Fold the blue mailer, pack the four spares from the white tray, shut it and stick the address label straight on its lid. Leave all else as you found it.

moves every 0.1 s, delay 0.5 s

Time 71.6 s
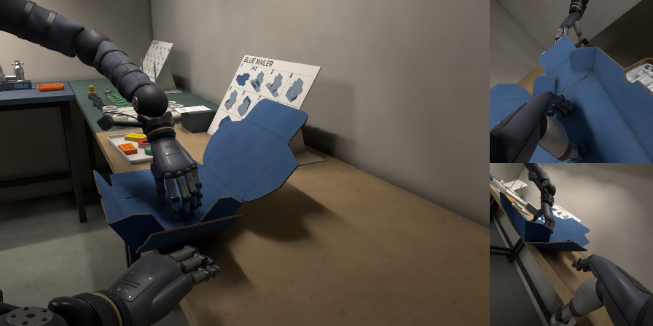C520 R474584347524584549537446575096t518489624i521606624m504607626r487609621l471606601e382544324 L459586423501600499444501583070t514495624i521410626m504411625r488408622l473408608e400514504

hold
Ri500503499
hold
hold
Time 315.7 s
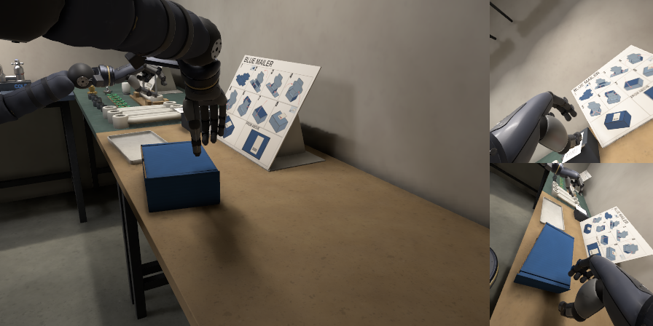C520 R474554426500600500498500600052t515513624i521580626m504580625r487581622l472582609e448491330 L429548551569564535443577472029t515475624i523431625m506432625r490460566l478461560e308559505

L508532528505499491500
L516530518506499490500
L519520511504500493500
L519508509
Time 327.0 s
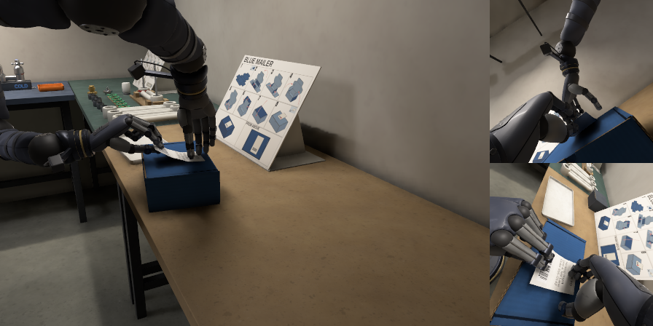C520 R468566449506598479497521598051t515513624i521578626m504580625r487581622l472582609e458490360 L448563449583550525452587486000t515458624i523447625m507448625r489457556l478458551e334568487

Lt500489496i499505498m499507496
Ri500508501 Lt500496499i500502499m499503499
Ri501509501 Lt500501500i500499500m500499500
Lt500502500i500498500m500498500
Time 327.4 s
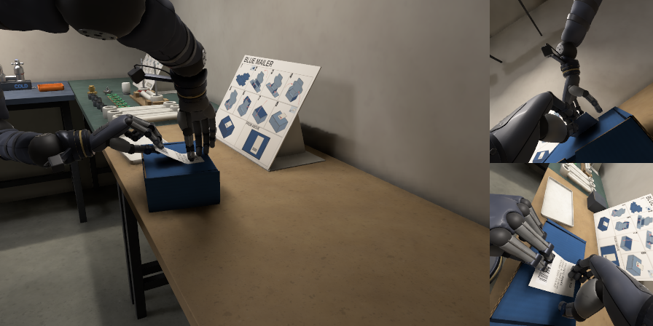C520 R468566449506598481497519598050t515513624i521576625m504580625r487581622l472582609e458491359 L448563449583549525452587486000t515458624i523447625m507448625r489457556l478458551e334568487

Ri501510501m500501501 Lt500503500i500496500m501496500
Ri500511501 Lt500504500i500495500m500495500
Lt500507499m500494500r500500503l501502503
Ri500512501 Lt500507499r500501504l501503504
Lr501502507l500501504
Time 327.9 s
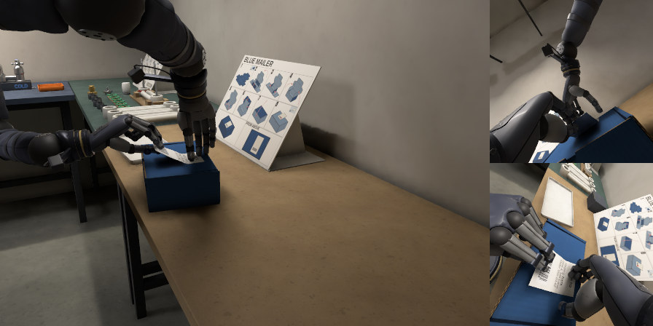C520 R468566449506598481497519598050t515513624i521577625m504580625r487581622l472582609e458491359 L448563449583549525452587486000t515459625i523446625m507447625r489457556l478458551e334568487

Ri501513500 Li500499500r500501504l500501502
Lt499501500r500500504l500500502
Ri501514500 Lt499500500m499500500r500500502
Lt499499500r500500502l501500502
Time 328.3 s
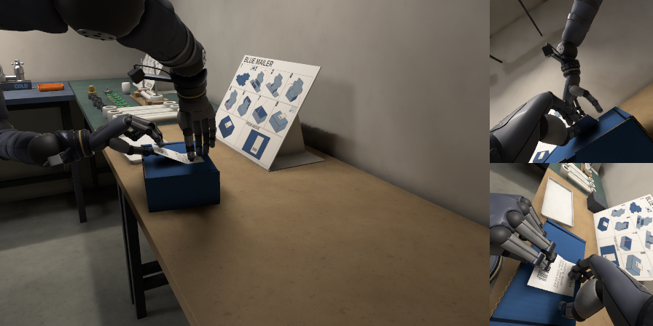C520 R468566449506598481497519598051t515513624i521577625m504581625r487581622l472582609e458491359 L448563449583549525452587486010t516466624i523441625m507441625r489458557l478459552e334568487

Ri500514500 Lt499498500r500500502
Rm499499501 Lt499498500l501500502
Lt499498500
Ri500514500 Lt499498500r500501501l500500502
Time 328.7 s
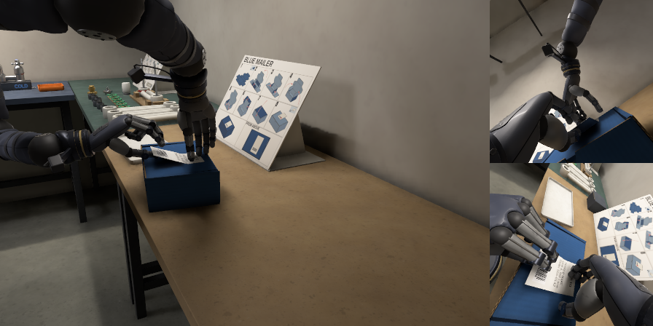C520 R468566449506598481497519598052t515513624i521578625m504581625r487581622l472582609e458491359 L448563449583549525452587487015t515470624i523440625m507440625r490459563l478461556e334568487

L502501501t499498500
L502501502
Ri501513500m500499500
hold
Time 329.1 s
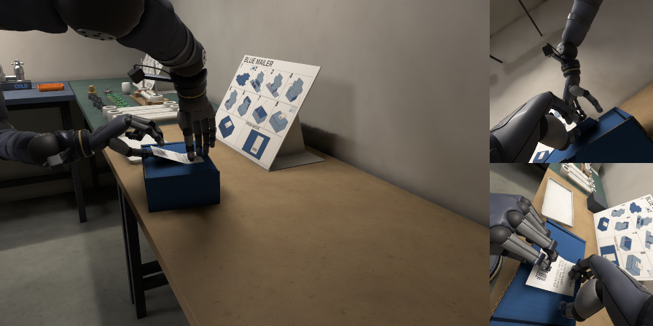C520 R468566449506598481497519598052t515513624i521580625m504581625r487581622l472582609e458491359 L447563449583549525452587486013t515468624i523440625m506440625r490459565l479461558e334568487

hold
Rm501500500
hold
Ri501511500 L499501500t499501500
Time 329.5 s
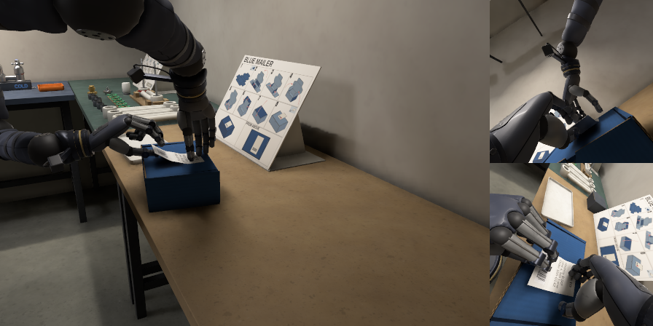C520 R468566449506598481497519598053t515513624i521581625m503581626r487581622l472582609e458491359 L448563449583549525452587486011t515466624i523440625m506440625r490460566l478461560e334568487

L493501499
L489501497
L488500497
L488500497t501500500
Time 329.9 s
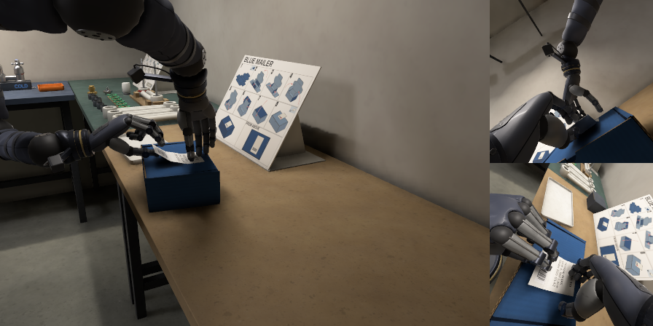C520 R468566449506598482497519598053t515513624i521581625m504580626r487581622l472582609e458491359 L448563449583549525452587486011t515466624i523440625m506440625r490460566l478461560e334568487

Ri500510501 L488501497
L491501497
hold
R499505498 L498498511499501501500
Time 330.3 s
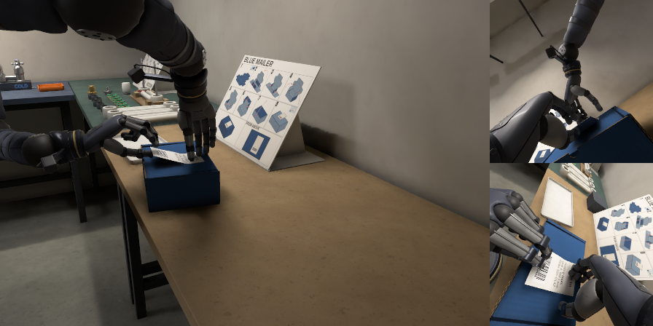C520 R468566449506598481497519598053t515513624i521581625m504580626r487581622l472582609e458491359 L443563448583549525452587486012t514467624i523440625m506440625r490460566l478461560e331568487

R496499497 L493494529499503501500e489494531
R490496497i501509499e500491499 L489492543500504500500e484488547
R482498496i501504499 L489491548500505500500e483482551
R482503495i500496499 L492492548500505500500e485478550
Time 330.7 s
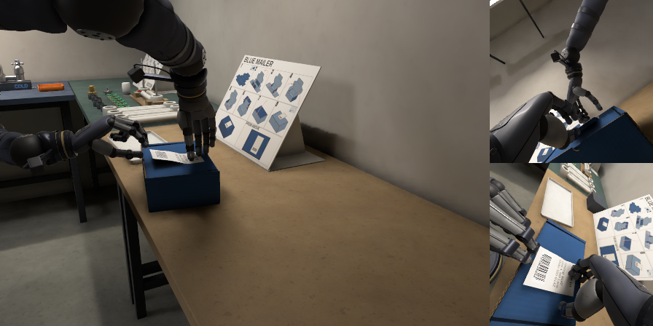C520 R468566449506598482497519598052t515513624i521581626m504580626r487581622l472582609e458491359 L439563446583549525453587486012t515467624i523440625m506440625r490460566l478461560e328568487

R490510496i500491500 L497495547500505500500e489475550
R497510498i500491500 L502496547500506500500
R500510498i500492500 L504497549500506500500
R499505496i500492500 L504498549500505500500
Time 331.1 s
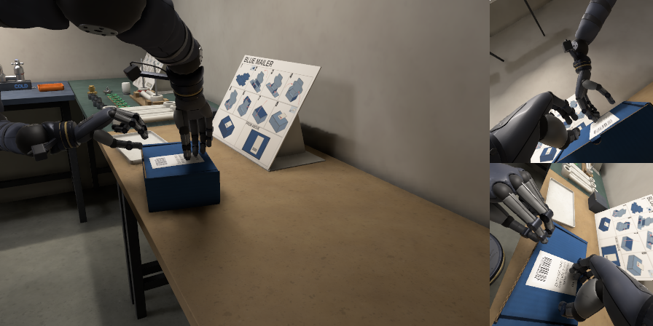C520 R464565447506598480497521598057t515513624i521590626m504580626r487581622l472582609e458489358 L436560462584550519451586489012t515467624i523440625m506440625r490460566l478461560e322563504

R496498494i500492500 L503498548500505500500
R490496493i501493500 L503498547500506500500
R482497494i501498500 L503497548500506500500
R482503495i500502500 L502497538500504500500
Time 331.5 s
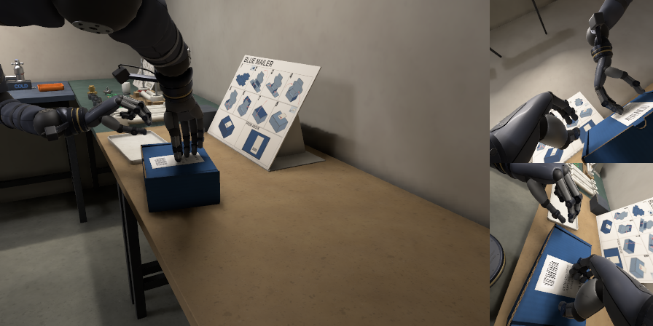C520 R461566448506598482497519598054t515513624i521585625m504580626r487581622l472582609e458489357 L435558482586550512450586493012t515467624i523440625m506440625r490460566l478461560e317551524

R490509498i500503500 L501499519
R497510499
hold
R498503497i500504501m499502500
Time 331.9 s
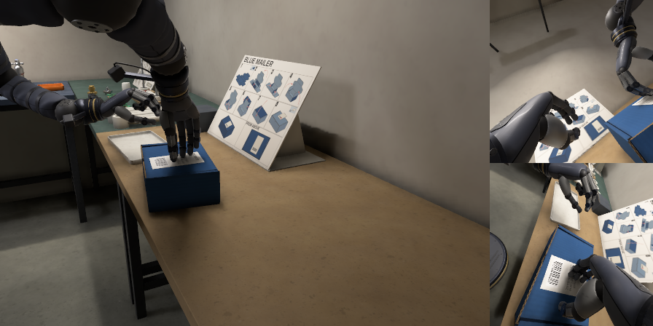C520 R457565445506598480497521598051t515513624i521577625m504580626r487581622l472582609e457489355 L436557503586550504450586497012t515467624i523440625m506440625r490460566l478461560e314535539

R496496497i500505501m499502500 L500501500
R490494497m500502500
R483497495m500501500e500494498
R483504495i500499500e500498499 Le500501501
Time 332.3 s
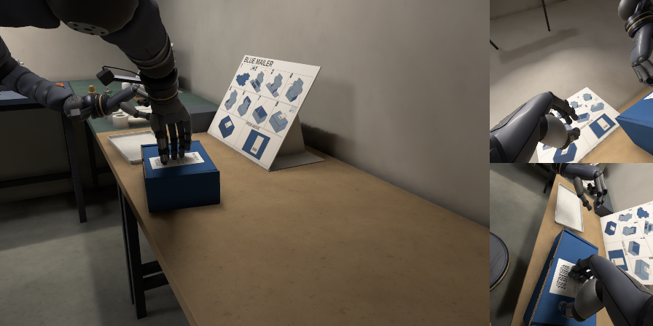C520 R454567445507598480497520598050t515513624i521577625m504579625r487581622l472582609e457490355 L436556507586550503450587498012t515467624i523440625m506440625r490460566l478461560e314532542

R490509497m500499500
R497510499
hold
R500503498
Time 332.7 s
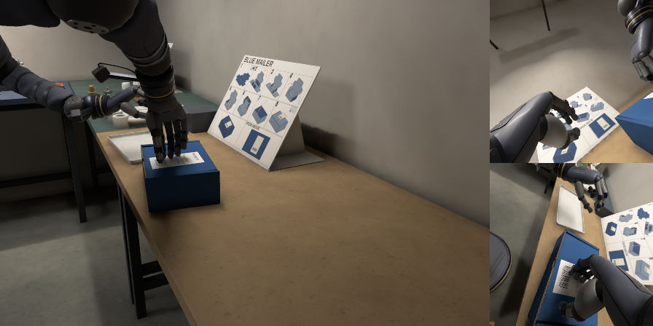C520 R450565443506598479497521598053t515513624i521582626m504581625r487581622l472582609e457488354 L436557507586550503450586498012t515467624i523440625m506440625r490460566l478461560e314533542

R500496497
R500493498
hold
hold
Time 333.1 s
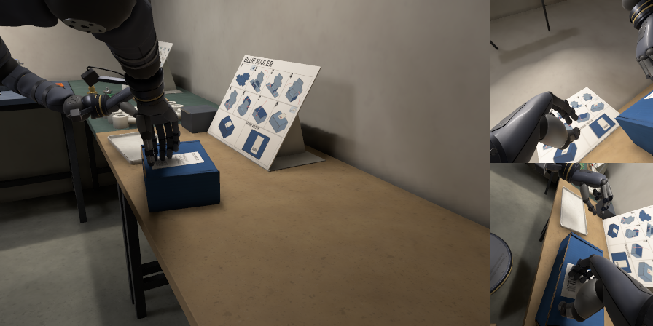C520 R448567443506598481497519598051t515513624i520579625m504580625r487581622l472582609e457489354 L436557507586550503450587498012t515467624i523440625m506440625r490460566l478461560e314533542

hold
hold
hold
hold
